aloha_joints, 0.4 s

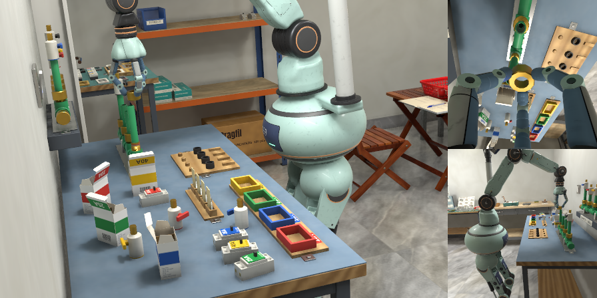R joints -11 27 86 -1 63 -152, 532 103 241, 0 0 -100, -96 29 0, 33, tips 0 -25 146, 20 12 146, -21 13 146. Torso joints 319. Base. Camera 714 1767 574, -24 -92 -30, -96 27 -8
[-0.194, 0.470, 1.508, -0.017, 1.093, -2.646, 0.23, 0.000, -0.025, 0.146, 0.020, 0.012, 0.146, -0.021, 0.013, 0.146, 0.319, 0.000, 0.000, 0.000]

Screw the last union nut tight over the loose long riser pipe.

[-0.235, 0.526, 1.393, -0.016, 1.153, -2.802, 0.12, 0.000, -0.015, 0.142, 0.007, 0.005, 0.140, -0.009, 0.006, 0.141, 0.319, 0.000, 0.000, 0.000]
